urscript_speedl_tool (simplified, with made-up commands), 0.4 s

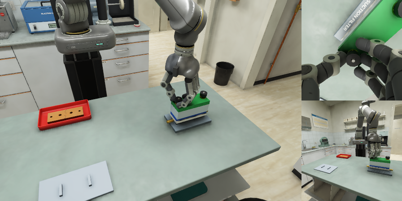R 109 413 571, 0 100 0, 88 0 -48, 21, tips 0 -20 175, 30 15 176, 0 24 178, -30 16 176. Base. Camera 545, 1 60 80, 100 -2 0

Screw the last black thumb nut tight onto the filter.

speedl(in_tool([0.002, 0.002, 0.000, 0.00, 0.00, 2.04]), a=5)
rq_move(245)
set_thumb([0.000, -0.004, 0.001])
set_index([0.000, 0.005, 0.002])
set_middle([0.000, 0.007, 0.001])
set_ring([0.000, 0.005, 0.002])
set_base([0.000, 0.000, 0.000])
